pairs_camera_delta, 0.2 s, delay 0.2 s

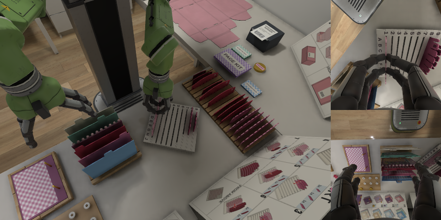R -253 30 467, -4 51 86, 83 -47 31, 126, tips 18 -74 147, 18 74 147, -18 74 147, -18 -74 147. L -28 -9 680, -6 60 80, 98 19 -7, 0, tips 18 5 145, 18 -6 145, -18 -5 145, -18 6 145. Base. Camera 654, 4 -51 -86

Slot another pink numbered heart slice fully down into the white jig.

R: position x=+0 y=+0 z=+0 rotation rx=+0.0 ry=+0.0 rz=+0.0 | L: position x=+0 y=+2 z=+5 rotation rx=-0.3 ry=+0.6 rz=+0.2 thumb thumb_x=+0 thumb_y=-30 thumb_z=-21 index index_x=+0 index_y=+41 index_z=-33 middle middle_x=+0 middle_y=+41 middle_z=-34 ring ring_x=+0 ring_y=-41 ring_z=-33 | base forward=+0 left=+0 turn_left=+0.0
